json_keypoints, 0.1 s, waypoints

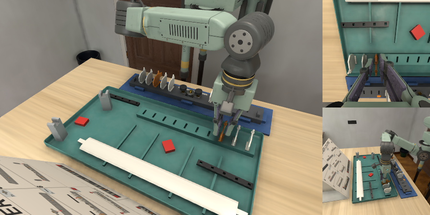R 626 245 72, 0 0 -100, 12 -99 0, 16. Base. Camera 1009 312 468, -61 -42 -67, -55 83 -2
{"arm": {"points": [626.1, 245.4, 191.9, 624.2, 263.3, 71.9, 628.4, 227.4, 72.0]}, "base": [0.0, 0.0, 0.000]}

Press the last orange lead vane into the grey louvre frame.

{"arm": {"points": [627.2, 245.7, 173.6, 624.8, 263.1, 53.5, 628.9, 227.2, 53.7]}, "base": [-0.4, 0.4, 0.000]}
